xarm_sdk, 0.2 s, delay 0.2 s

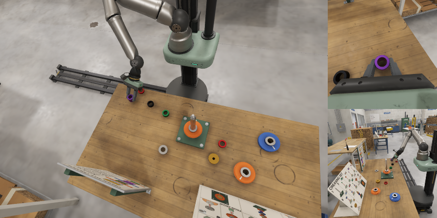R 450 -206 810, 67 -15 -72, -22 -98 0, 38. Base. Camera 801 280 1632, -36 -28 -89, -33 93 -16
arm.set_servo_cartesian([449.7, -205.7, 809.9, -179.8, -43.6, -12.7])
arm.set_gripper_position(294)
base.move(0.0, 0.0, 0.0)

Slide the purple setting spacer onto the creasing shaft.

arm.set_servo_cartesian([468.1, -167.1, 874.2, -179.8, -43.5, -11.4])
arm.set_gripper_position(3)
base.move(0.0, -0.1, 0.0)
